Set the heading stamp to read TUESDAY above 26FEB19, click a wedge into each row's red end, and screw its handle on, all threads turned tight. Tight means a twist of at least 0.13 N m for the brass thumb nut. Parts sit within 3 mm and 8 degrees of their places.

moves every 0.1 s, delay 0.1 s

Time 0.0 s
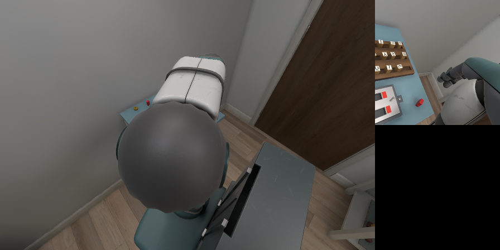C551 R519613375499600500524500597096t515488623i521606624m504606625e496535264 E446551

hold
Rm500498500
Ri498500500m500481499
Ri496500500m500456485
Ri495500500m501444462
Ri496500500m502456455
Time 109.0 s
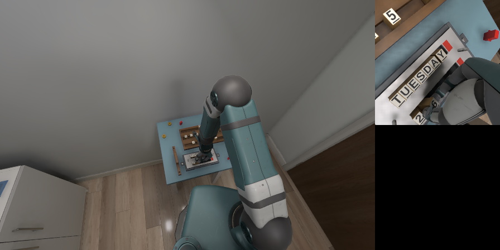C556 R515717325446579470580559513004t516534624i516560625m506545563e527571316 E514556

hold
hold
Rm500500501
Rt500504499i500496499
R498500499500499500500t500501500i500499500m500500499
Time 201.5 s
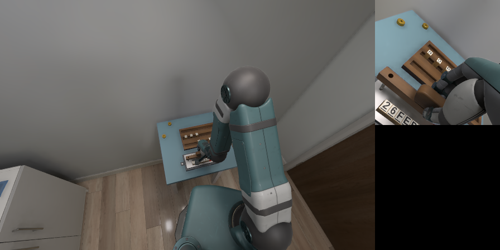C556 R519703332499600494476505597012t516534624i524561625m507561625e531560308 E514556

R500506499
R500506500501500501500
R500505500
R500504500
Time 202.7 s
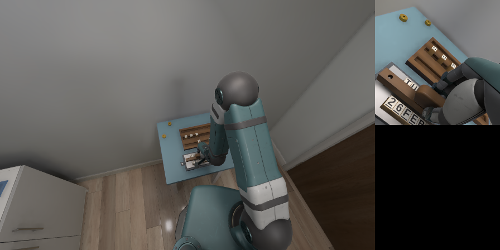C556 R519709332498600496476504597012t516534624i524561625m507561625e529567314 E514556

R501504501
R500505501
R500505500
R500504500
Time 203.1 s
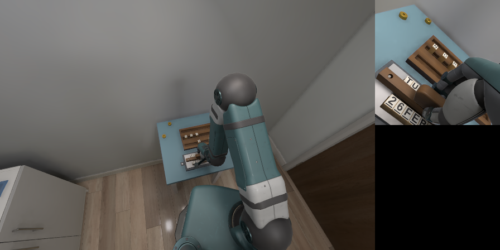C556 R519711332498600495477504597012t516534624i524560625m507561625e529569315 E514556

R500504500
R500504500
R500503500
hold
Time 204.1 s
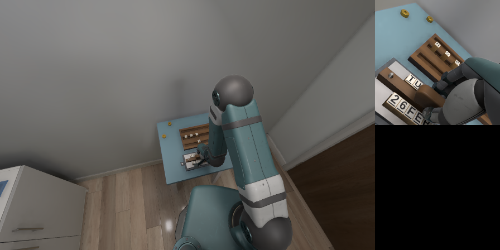C556 R519713332498600495476504597013t516533624i523561625m507561625e528572317 E514556

Rt500496500i500504500m500504500
Rt500491500i500510500m500510500
Rt500484500i500515500m500515500
Rt500487500m500512500
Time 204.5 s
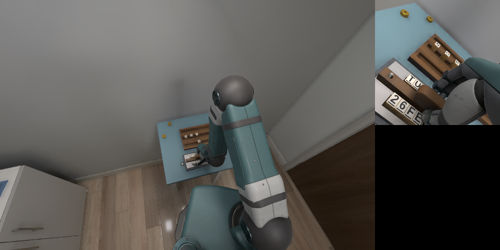C556 R519713332498600495477504597025t516527624i524567625m507567625e528572317 E514556

Rt499492500i500507500
hold
hold
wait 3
R500498500
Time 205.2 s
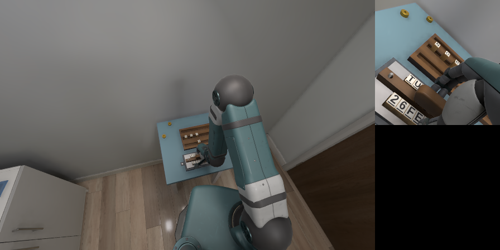C556 R519713332498600495477504597046t515516624i524577626m507577625e528572317 E514556

R500495500
R500490500
R500485499
R500480499
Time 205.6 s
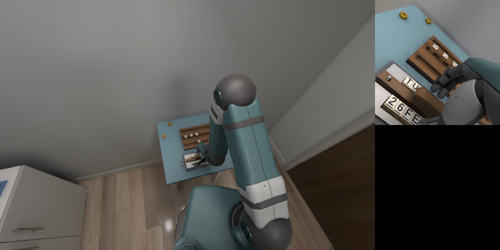C556 R519710333498600495477504597046t515516624i524577626m507577625e529569315 E514556

R500480500
R500485500
R500492500
R500497500
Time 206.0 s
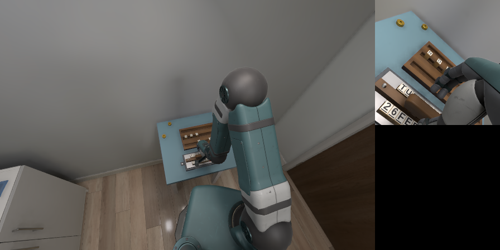C556 R519703332498600495477504597046t515516624i524577626m507577625e530561310 E514556

hold
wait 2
Rt500498501i499504501m499497499
Rt500490501i497513501m498484490
Rt500480500i495522500m498469471
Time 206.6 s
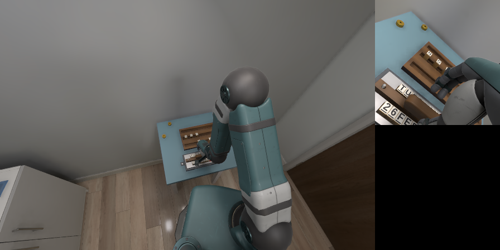C556 R519702332498600495477504597047t515515625i523579626m506575624e530561309 E514556

Rt500475498i494524498m500471460
Rt500480498i494517497m501484464
Ri498508498m501497478
Ri498502499m501499489
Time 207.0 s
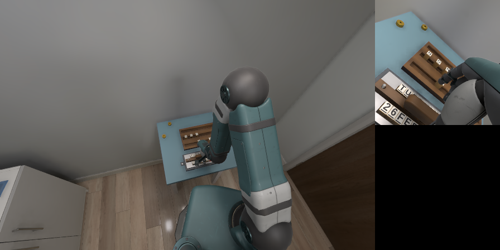C556 R519702332498600495477504597069t515490624i516605624m506544582e530561309 E514556

Ri499500500m500499494
hold
R500499500t500515501i499492501
R500496500t500517502i499489502
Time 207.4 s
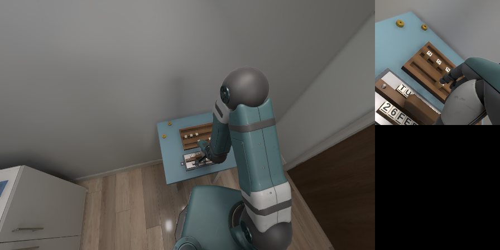C556 R519702332498600495477504597071t515488623i515606624m506544574e530561309 E514556

R500493500t500516501i500488501
R500492500t500513500i500487500
R499493501500499500500t500512500i500489500
R495497503500498500500t500507500i500488500
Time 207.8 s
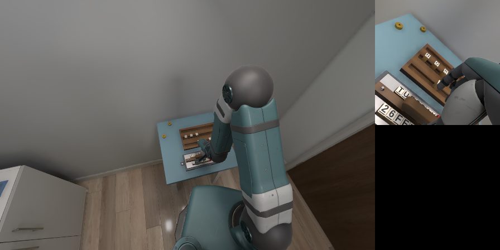C556 R519700333498600495476504597043t515508624i515589625m506544574e531558307 E514556

R486499509501496500500t500506500i500489500
R474500518501493500500i500495500
R462500526501491500500i500495500
R451500533502489500500t500502500
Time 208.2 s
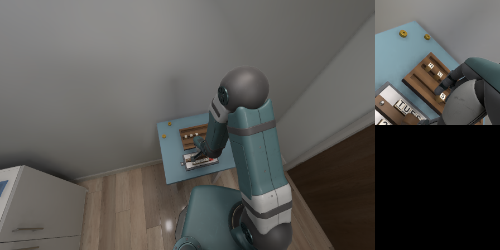C556 R511699338499600496469503595031t515515624i515578625m506544574e528558306 E514556

R444500537503488500500t501500500
R441501539503489500500t501505499i501493499m500500499
R440505538503490500500t500501500i500498500m501500500
R440511538503491500500t500501500i500501500m500500501
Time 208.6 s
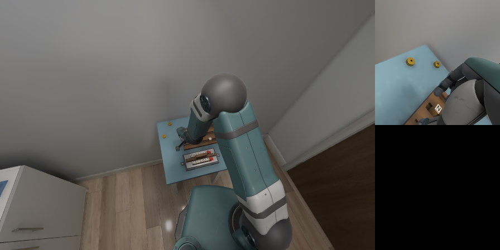C556 R488700354500600500454500589026t516518624i515573625m506543574e519562306 E514556

R443519537503492500500m500500501
R449525533503493501500
R459528527503495501500
R472529518502497501500
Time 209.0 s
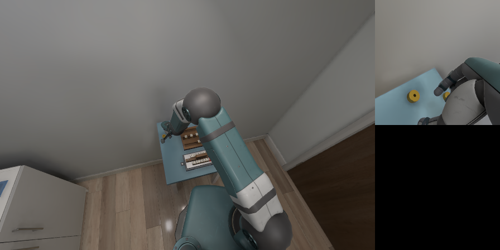C556 R465708369500600503444498583027t515517624i515576625m506543575e508576310 E514556

R484526510
R493520504501499501500
R499513501
hold
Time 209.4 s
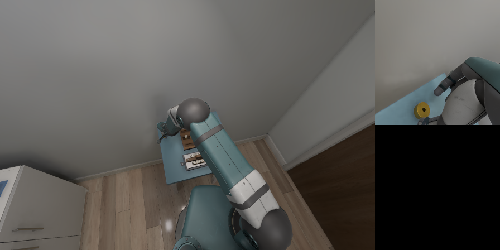C556 R459718373500600504442496582027t515517624i515576625m506543575e503589314 E514556

hold
R500500499500500500500
hold
R500501500t500505500i500495500
R500504500
R501507500t500505500i500495500
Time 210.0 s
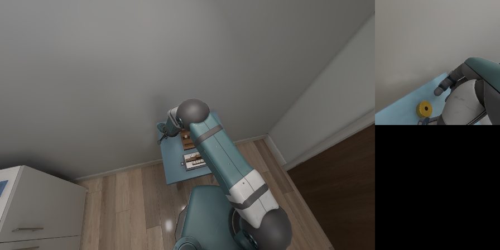C556 R459719373499600504442496581026t515518624i515575625m506543575e503590314 E514556

R500509499t500504500i500495500
R500509499t500504500i500495500
Rt500504500i500495500
R501502500t500504500i500495500
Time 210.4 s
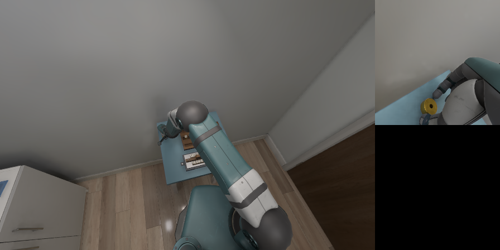C556 R459723373499600504442496581018t516524624i515569625m506543574e503593315 E514556

Rt500504500i500495500
R500499500t499504500i500495500
R500498500t499505500i499499500
R500493500t500504499i500496499m500500499
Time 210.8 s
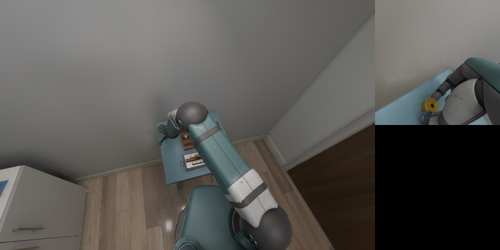C556 R459723373499600504442496582012t516527625i515564626m506543574e503594315 E514556

R500482500t501508498i501491497m500500497
R502473498t502512496i503485495
R505465494m500500497
R512463487t501514496m500500497
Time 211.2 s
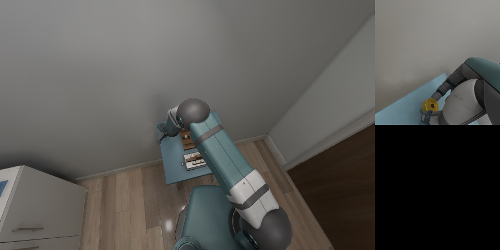C556 R459716373499600505442496581010t515528624i515563625m506544572e504588313 E514556

R522464476500501500500m500500497
R532471465499502500500i501487496m500500497
R541480455499502500500
R547490450500502500500m500500497
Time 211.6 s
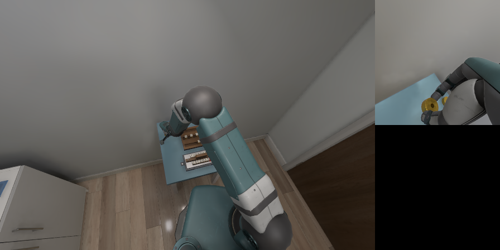C556 R468702363499600505443496582010t515528624i516563625m506544569e509571307 E514556

R549497448500503500500
R547500449499503500500
R543503452499503499500m500500497
R537507460499503499500
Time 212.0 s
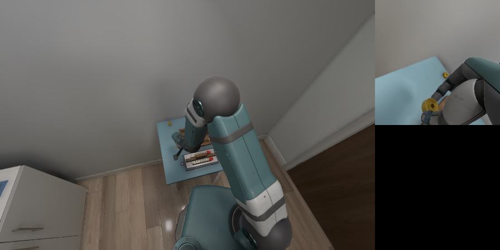C556 R488699341499600505447495585010t515528624i515563625m506544566e515561303 E514556

R527513471
R518518482499502500500m500501498
R509520492
R503518497
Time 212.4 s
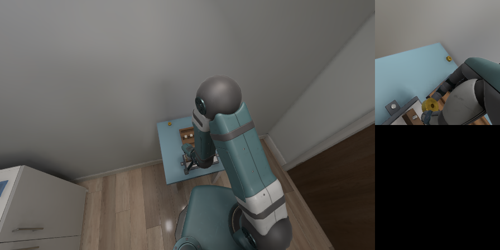C556 R500704328499600505450496586010t515528624i515563625m507544564e516564306 E514556

R500512500
R500506501
hold
R501501500
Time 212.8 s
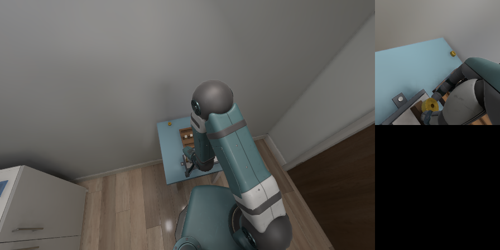C556 R500709328500600504450496587011t515528624i515563625m507545562e514570310 E514556

hold
R500500500
hold
R500501500499499499500
R499502500498498498500
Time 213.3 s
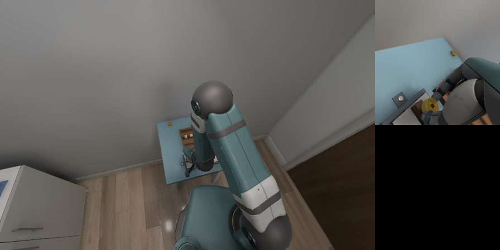C556 R500710328500600504450496587011t515528624i515563625m507545562e514570310 E514556

R499502501499498498500
R500503501
R500504500
R500504500
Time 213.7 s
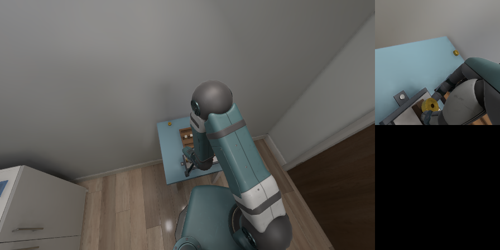C556 R500711328502600503448499586011t515528624i515563625m507545562e514570310 E514556

R500503500
hold
R501501500
hold
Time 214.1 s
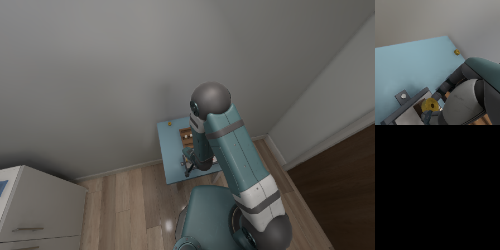C556 R500712328502600503448499586010t516528624i515563625m507545562e513572311 E514556

hold
R500501499t501512497i501489497
R500502498t501505499i501495499
R498502497499499500500t500499500i500501500
R497502496t500497500i500503500
R495501496500498500500t500495500i500504500
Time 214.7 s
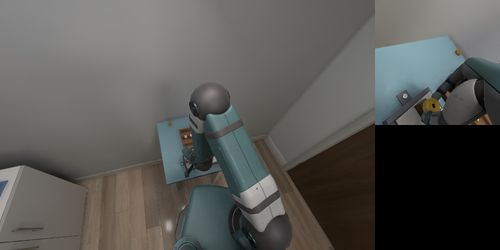C556 R499712327502600502448499585012t515528624i515565625m507545562e513572310 E514556

R494500494500497500500t500493500i500507500m500499504
R500500490t500495500m500499506
R507500488500500500500m500501507
R512500497500503500500m500500506
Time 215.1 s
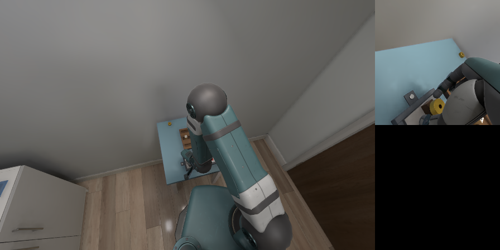C556 R499713324502600502446499584021t515522624i515572625m506544567e511572310 E514556

R515500506500505500500m500500506
R519500505500506500500
R519500503500505500500i500494499
R501500513i501493499
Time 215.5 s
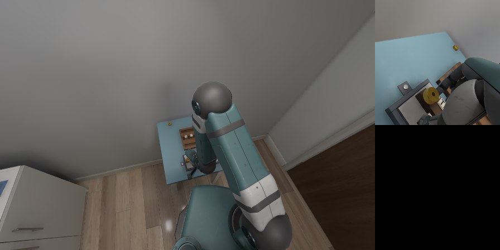C556 R505712325502600503451499587025t515521624i514577626m507544573e515573312 E514556

R482500524500498500500i501494499
R477500516500496500500i500499500
R481500500500495500500i500501500
R482499495500495500500m500500501
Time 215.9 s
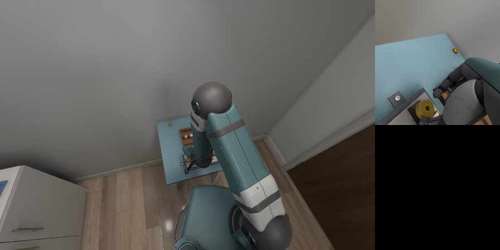C556 R499713331502600502449499586025t513518624i515571625m507544574e514572311 E514556

R482499497500495500500t503505500
R499500487500498500500t502507500
R518500476500501500500t501507500
R524500484500504501500t500503500
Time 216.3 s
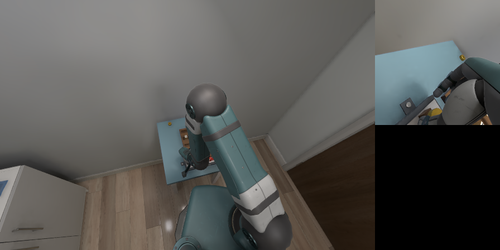C556 R497713326502600502445500583022t516521625i515572625m507544574e511572309 E514556

R520500500500506500500t499500500
R519501505500506500500t499498500i499497500
R518500503500505500500i499493500
R502500513500502500500i500493500
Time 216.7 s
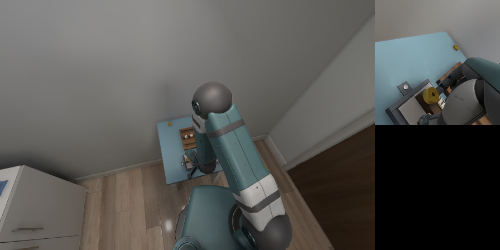C556 R505713325502600503451499587024t515522625i515577625m507544574e515573312 E514556

R482500524500498500500i501494500
R476500516500496499500i501499500
R481500500500495500500i500501500
R482499495500495500500t502503500
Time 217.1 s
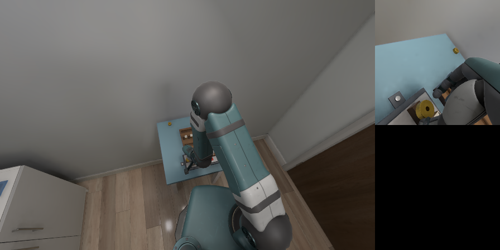C556 R499713331502600502449499586025t513517625i516571626m507544574e514572311 E514556

R483499496500495500500
R499500487t502507499
R518500476500501500500t501507499
R524499485500504501500t500503499
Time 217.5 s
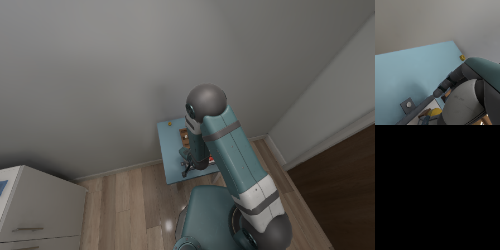C556 R497713326503600502445500583022t516521624i515572626m507544575e511572309 E514556

R520500501500506500500t499500500
R519501504500506500500t499498500
R518500503500505500500i500494499
R501500513i501493499
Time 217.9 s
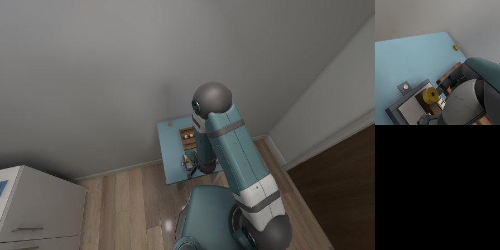C556 R505712325502600503451499587024t515522624i515577626m507544575e515573312 E514556

R482500524500498500500i501494499
R477500516500496499500i500499500
R481500499500495500500i500501500
R482499495500495500500t502502500
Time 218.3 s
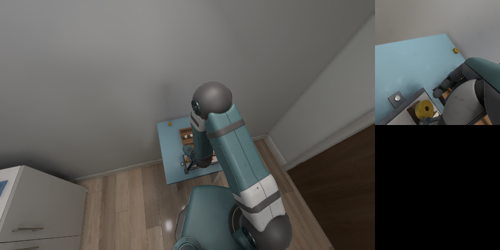C556 R499713331503600502449500586025t513518624i515571625m507544575e515572311 E514556

R482500497500495500500t503505500
R499500487t502507500
R518500476500501500500t501508500
R524499485500504501500t500503500
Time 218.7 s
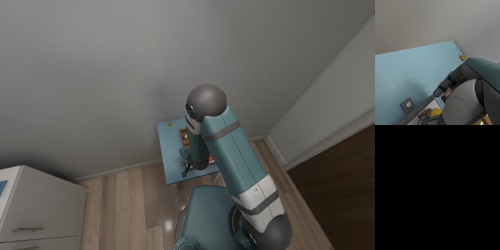C556 R497713326503600502445500583022t516521624i516572625m507544575e511572309 E514556

R520500500500506501500t499500500
R519501504500506500500t499498500i499497500
R520500500500505500500i499494500
R514500498500503500500i500493500
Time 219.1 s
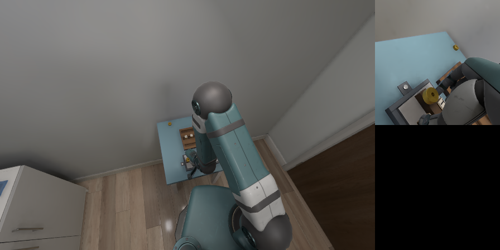C556 R505713325502600503451499587024t515522625i515577626m507544575e515573312 E514556

R506500499i501494500
Ri501498500
Ri500501500
hold
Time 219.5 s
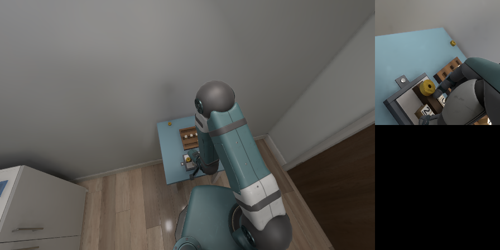C556 R508713324502600503453499588021t515521625i516571626m507544575e517573313 E514556

hold
R488500515499499500500
R476500526500497500500
R475500516500496500500
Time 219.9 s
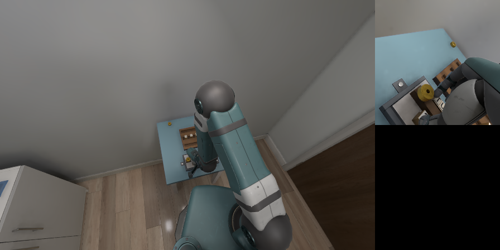C556 R504713329502600502452499588022t515521625i515572626m507544575e516573313 E514556

R480500499500495500500
R481499496500495500500
R482499498501495500500
R499500487t502507499
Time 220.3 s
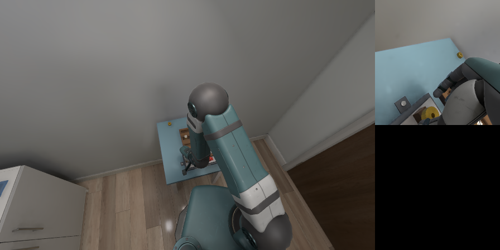C556 R496713330502600502446500584028t515515625i515572626m507544575e512572310 E514556

R517500475500501500500t501508499
R523499483500504501500
R520500499500505500500t499500500
R519501503499506500500t499499500
